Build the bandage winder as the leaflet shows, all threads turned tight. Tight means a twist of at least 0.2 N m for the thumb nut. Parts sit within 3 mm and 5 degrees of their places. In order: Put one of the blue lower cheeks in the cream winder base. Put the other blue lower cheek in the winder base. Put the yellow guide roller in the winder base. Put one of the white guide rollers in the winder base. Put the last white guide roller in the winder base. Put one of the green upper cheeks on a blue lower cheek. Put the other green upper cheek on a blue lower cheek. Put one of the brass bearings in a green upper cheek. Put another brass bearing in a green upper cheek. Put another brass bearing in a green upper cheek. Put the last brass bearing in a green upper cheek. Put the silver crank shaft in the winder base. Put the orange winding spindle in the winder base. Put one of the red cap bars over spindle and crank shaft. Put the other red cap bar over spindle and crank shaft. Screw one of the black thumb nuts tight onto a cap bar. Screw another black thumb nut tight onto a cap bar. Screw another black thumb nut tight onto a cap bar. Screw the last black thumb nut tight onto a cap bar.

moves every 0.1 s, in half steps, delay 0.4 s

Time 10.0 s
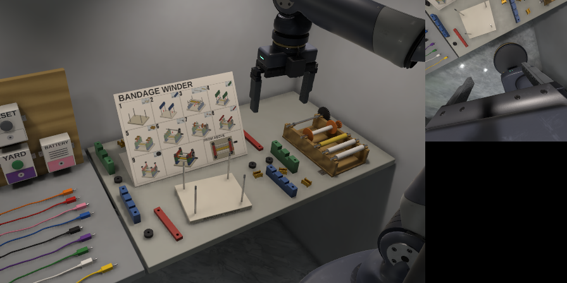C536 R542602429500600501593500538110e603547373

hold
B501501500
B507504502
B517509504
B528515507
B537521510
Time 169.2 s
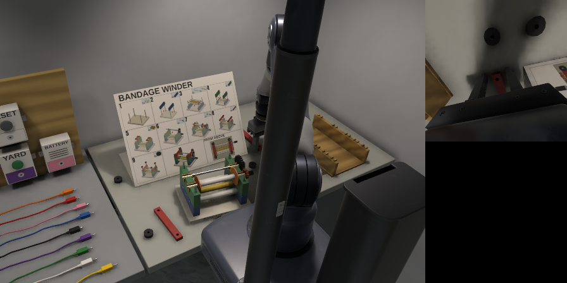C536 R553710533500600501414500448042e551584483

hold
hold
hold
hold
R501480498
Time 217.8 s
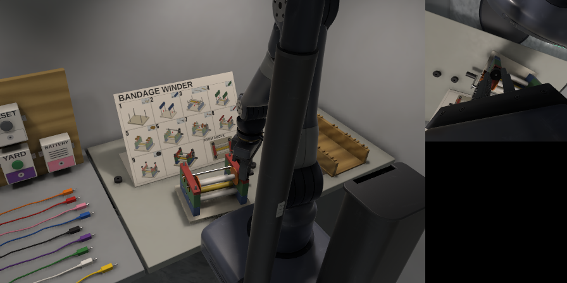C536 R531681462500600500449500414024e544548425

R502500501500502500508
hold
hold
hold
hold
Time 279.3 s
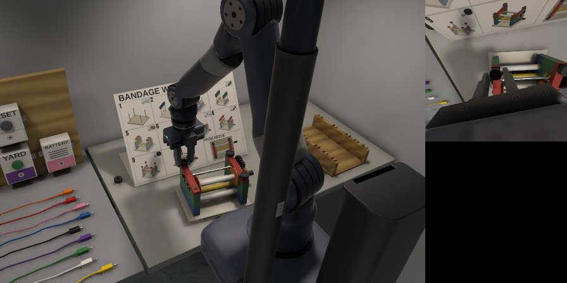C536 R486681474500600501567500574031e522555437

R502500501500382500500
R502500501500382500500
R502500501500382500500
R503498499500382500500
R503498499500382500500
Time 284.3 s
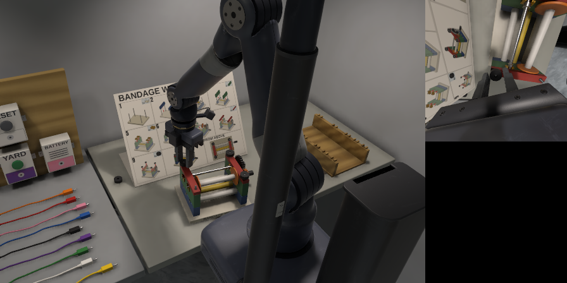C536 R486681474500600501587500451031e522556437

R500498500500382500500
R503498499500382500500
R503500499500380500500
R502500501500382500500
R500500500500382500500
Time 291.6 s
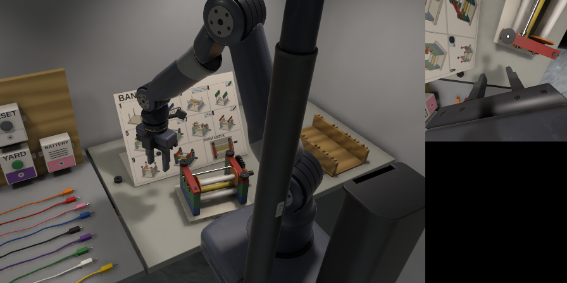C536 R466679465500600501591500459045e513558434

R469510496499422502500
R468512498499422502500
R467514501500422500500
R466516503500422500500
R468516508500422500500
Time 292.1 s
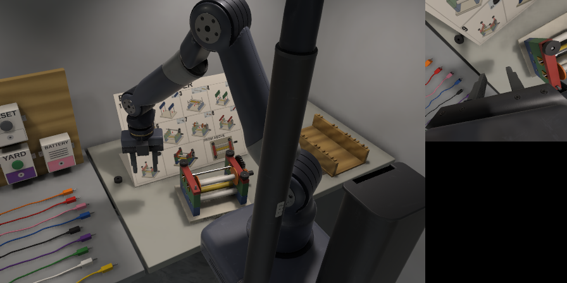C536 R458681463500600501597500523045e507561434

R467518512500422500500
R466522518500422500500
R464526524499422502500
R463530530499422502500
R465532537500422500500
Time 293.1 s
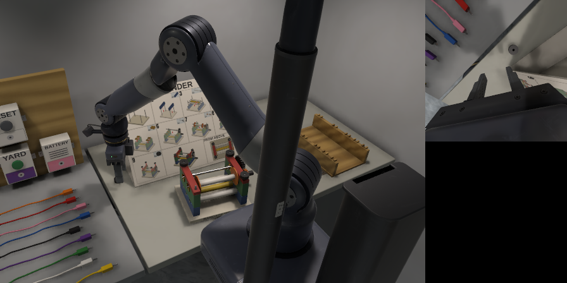C536 R437694473501600500479500598045e489579444

hold
hold
R503498499
R503502499
R502516501
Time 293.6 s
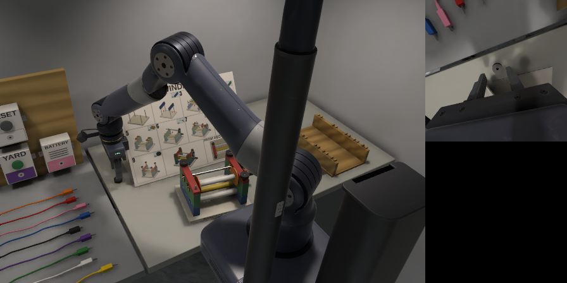C536 R432701483500600500453500588045e485587450

R504530502
R504536502
R502534501
R503518499
R503504499
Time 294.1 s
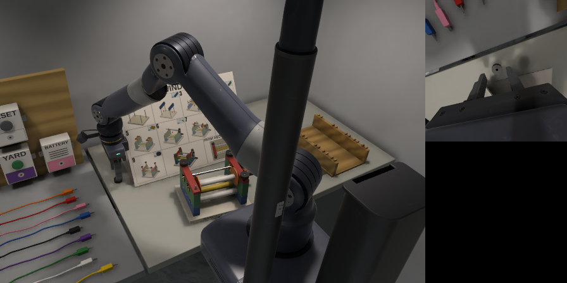C536 R431703484500600500453500588045e484589450

hold
R503498499502500501460
R503498499502500501460
R503498499500500500460
hold
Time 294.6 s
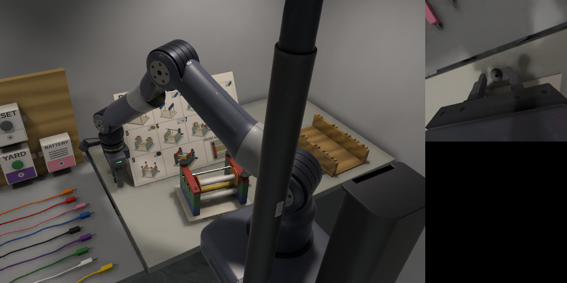C536 R431709484500600500453500588045e483592451

hold
hold
hold
hold
R502486490500496500500
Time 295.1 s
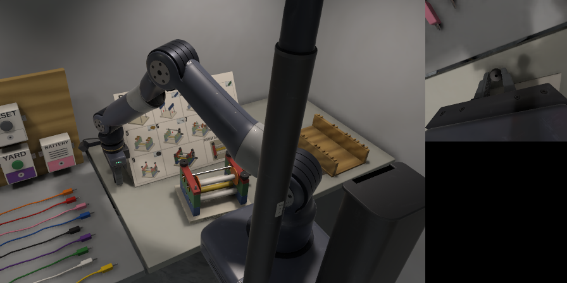C536 R431709484500600501453499588026e483592451

R505472474500490500500
R506466446500480500500
R508466421500470500500
R509468402500462500500
R514468395499458502500
R530466404500450500500
R547462414498442499500
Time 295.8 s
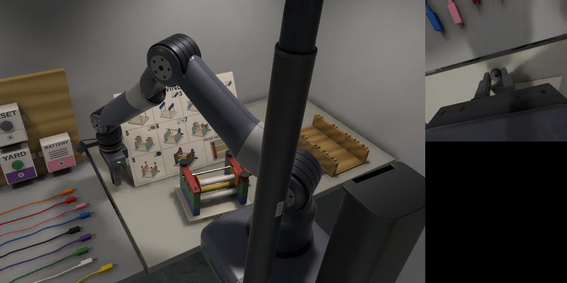C536 R432703473500600501441499581026e484585444

R569458434498436499500
R585456453498432499500
R596456473500430500500
R601458486500434500500
R603460498500436500500
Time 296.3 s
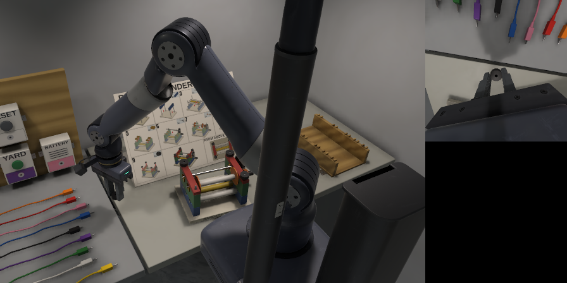C536 R440695450500600501412499548026e489573432

R602462506501438498500
R603462509499438497500
R603462509499440497500
R600466510500442500500
R594472509500444500500
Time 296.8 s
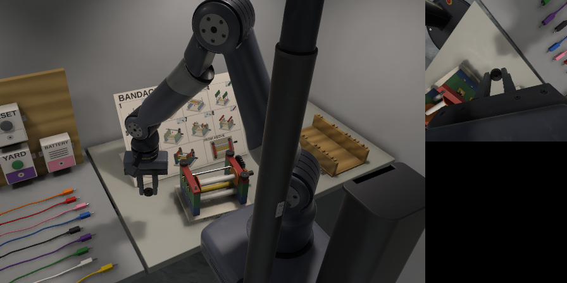C536 R469683445499600501402499481026e514555425

R573486507501456498500
R548498505501472498500
R523502503501486498500
hold
hold
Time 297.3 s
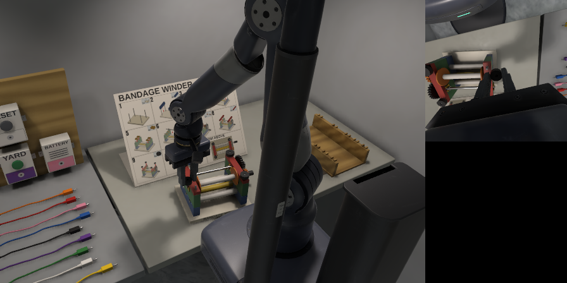C536 R494675447499600500424500435026e534548420

hold
R502500501
hold
R502500501
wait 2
R499508502500504500500
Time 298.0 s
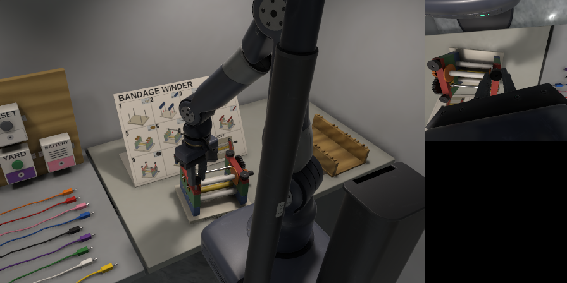C536 R497676448500600501428501431026e536548419

R499516502500512500500
R499516502500526500500
R500512500499538502500
R502506501499536502500
R502506501500526500500
R502504501501514498500
hold
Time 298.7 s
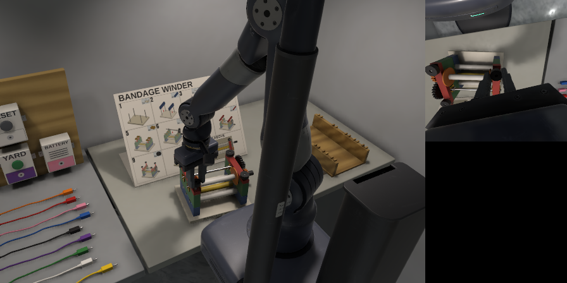C536 R496679448500600500419500442026e533549422

hold
hold
R502502501500500500504
R502506501
R502506501
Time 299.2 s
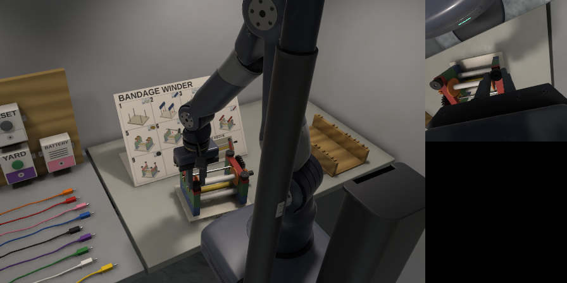C536 R496680448500600500410500456026e532549422

R504504502500508500500
R504504502500548500500
R504504502500592500500
R504504502500612500500
R504504502500616500500
R504504502500616500500
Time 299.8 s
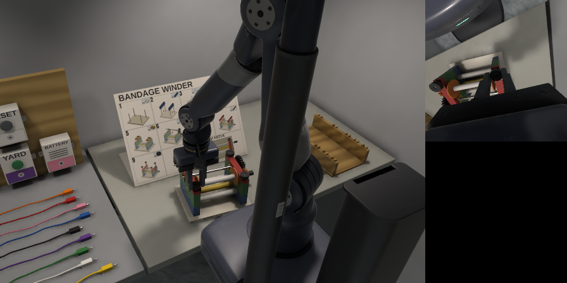C536 R496681448500600500405500470026e531550423

R504504502500616500500
R504504502500616500500
R504504502501616498500
R506504502501616498500
R506504502500618500500
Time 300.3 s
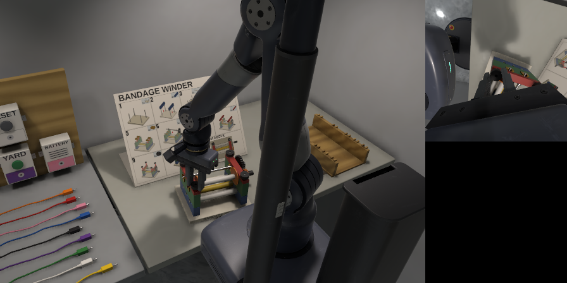C536 R496681448499600500427499569026e531550423

R506504502500618500500
R504504500500616500500
R504504500500616500500
R504504500500616500500
R504504500498618499500
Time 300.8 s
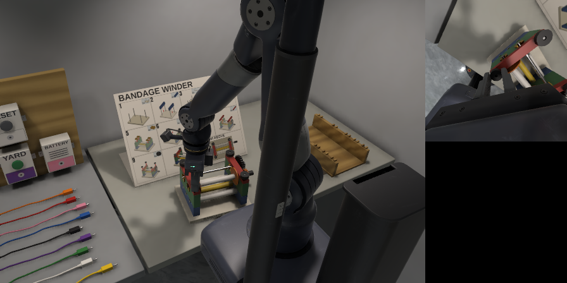C536 R496681448499600501526500597026e531550423

R504504500498616499500
R504504500500616500500
R504504500500616500500
R504504500500616500500
R503504499500616500500
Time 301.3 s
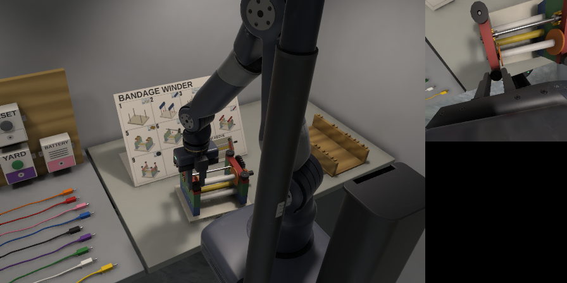C536 R496681448500600501598500522026e531550423

R503504499500616500500
R503504499500616500500
R502504501500616500500
R502504501500616500500
R502504501500616500500
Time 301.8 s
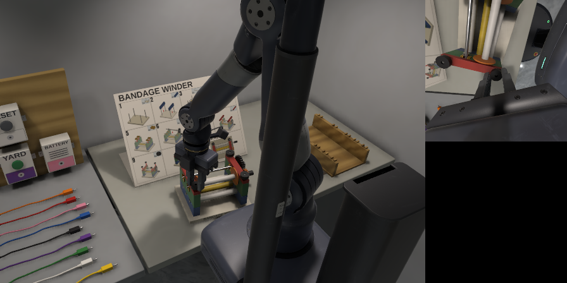C536 R496681448500600501566501425026e531550423

R502504501500610500500
R502504501500568500500
hold
hold
hold
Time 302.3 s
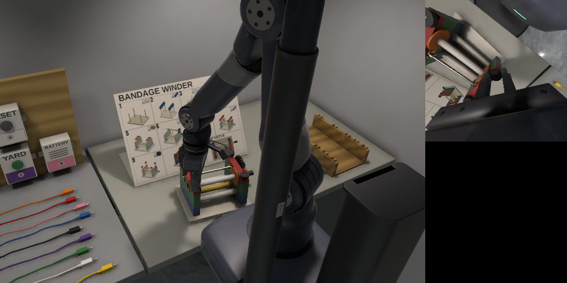C536 R496681448500600500466500406026e531550423

R502502501500452500510
R502502501500402500506
R502500501500382500500
R502498501500382500500
R502498501500380500500
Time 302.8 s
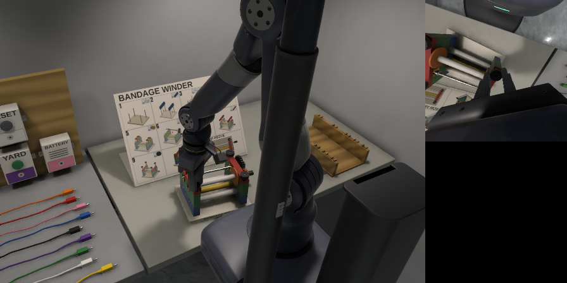C536 R496681448500600500469500405030e531550423

R502500501500382500500
R500500500499380502500
R500500500500382500500
R502498501500380500500
R502500501500380500500
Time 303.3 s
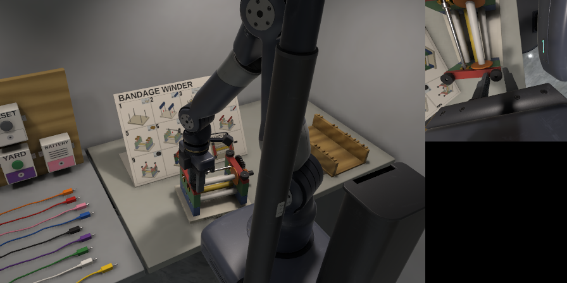C536 R496681448500600501572501430032e531550423

R502500501500382500500
R502500501500382500500
R500498500500382500500
R500500500500380500500
R502500501500380500500
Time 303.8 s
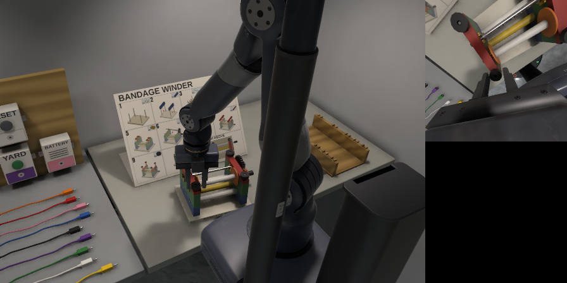C536 R496681448500600501594500534032e531550423

R502500501500380500500
R503498499501382498500
R502500501501380498500
R500500500500380500500
R500500500500380500500
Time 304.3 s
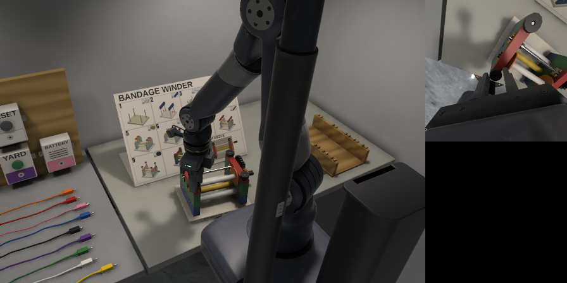C536 R496681448499600501511500599032e531550423

R502498501500382500500
R502500501500382500500
R502500501500380500500
R503500499500380500500
R502498501500382500500
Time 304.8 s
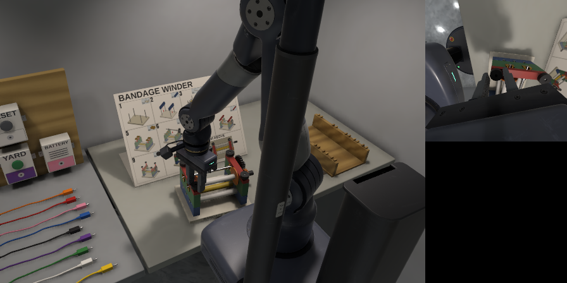C536 R496681448500600501416500554032e531550423

R502498501500398500490
R500500500500480500500
R500500500500568500500
R504500500500612500500
R504500500500622500500
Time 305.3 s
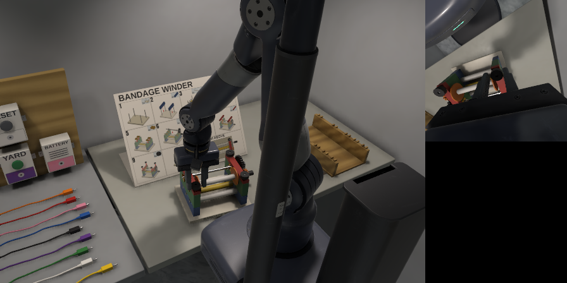C536 R496681448500600501409500459032e531550423

R504500500500620500495
R503500499500618500500
R503500499500620500500
R503500499500620500500
R502500501500620500500
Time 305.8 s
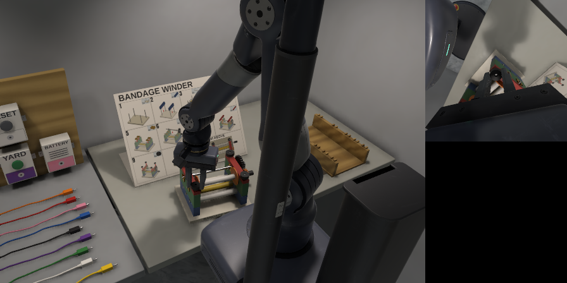C536 R496681448500600501404500528025e531550423

R502500501500618500500
R502500501500618500500
R502500501500618500500
R502500501500618500500
R502500501500620500500
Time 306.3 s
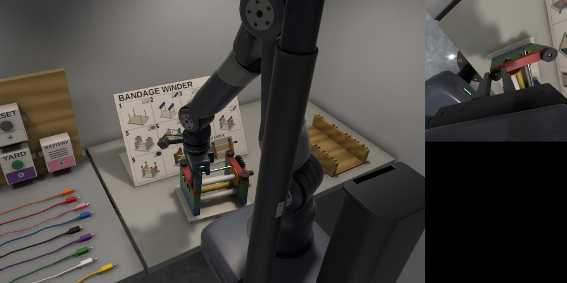C536 R496681448500600501494499600025e530550423

R504500502502618501500
R504500502502620501500
R504500502500618500500
R504500502500618500500
R504500502500620500500
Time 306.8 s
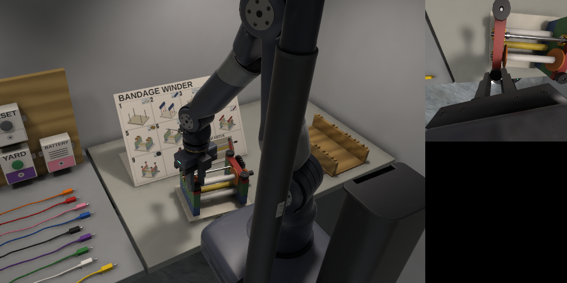C536 R496681448500600501587500550025e530550423

R504500502500618500500
R504500502500620500500
R504502502500620500500
R504502502500618500500
R504502502500620500500
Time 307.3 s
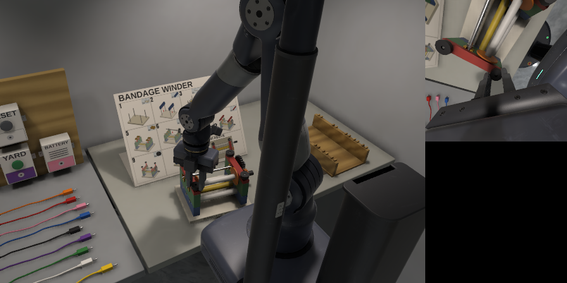C536 R496681448500600500589500454025e530550423

R504502502500620500500
R504502502501612498500
R504502500501570498500
R504500500500524500500
R504500500500504500500
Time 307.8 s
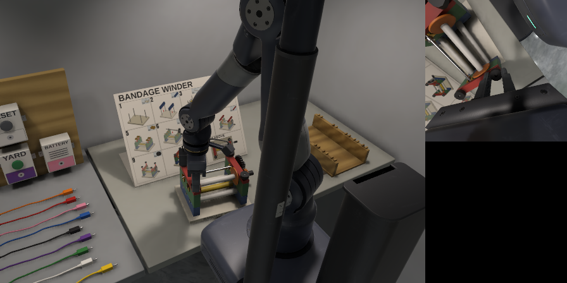C536 R496681448499600501486500401025e530550423

hold
hold
R504500500500450500510
R504498500500400500506
R504498502500380500500
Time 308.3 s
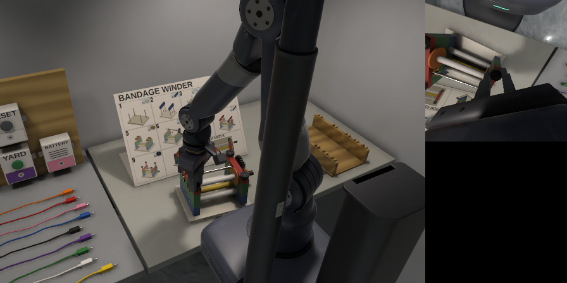C536 R496681448499600501456500410025e530550423

R502498501500378500500
R500500500501382498500
R500500500500382500500
R502500501500382500500
R502498501500382500500
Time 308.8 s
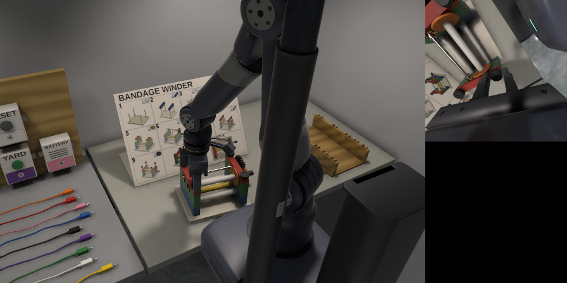C536 R496681448499600501534501406031e531550423

R502498501500380500500
R502500501500380500500
R502500501500382500500
R500500500500382500500
R500500500500382500500
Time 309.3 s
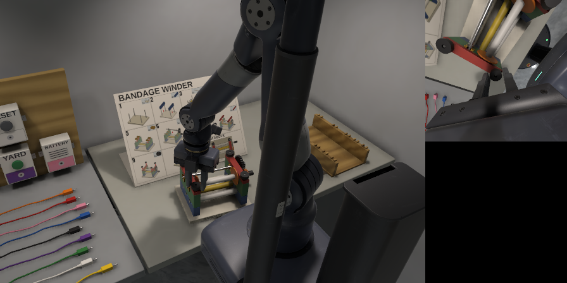C536 R496681448500600501598500479031e531550423

R502500501500382500500
R502498501500382500500
R503498499500382500500
R501500498500380500500
R502500501500382500500
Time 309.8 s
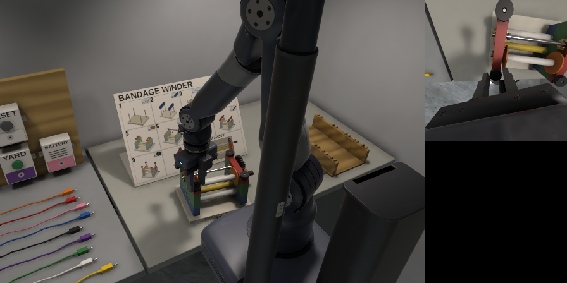C536 R496681448499600501553500585031e531550423

R502500501500380500500
R502498501500380500500
R500500500500380500500
R500500500502382501500
R502500501502382501500
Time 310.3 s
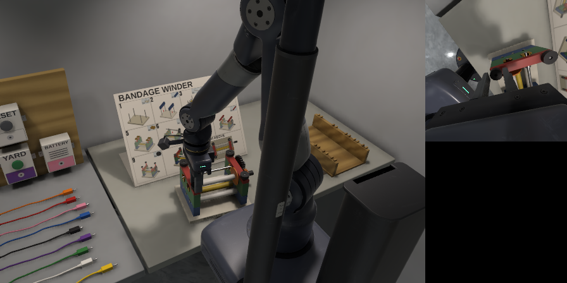C536 R496681448500600500447500585031e531550423

R502498501500380500500
R502498501500382500500
R502500501500398500491
R503500499500482500500
R500500500500570500500
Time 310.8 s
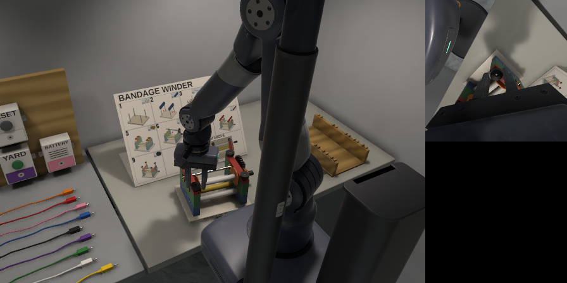C536 R496681448500600501401500489031e531550423

R504500502500610500496
R504500502500620500500
R504500502500620500500
R504500502500622500500
R504500502500622500500
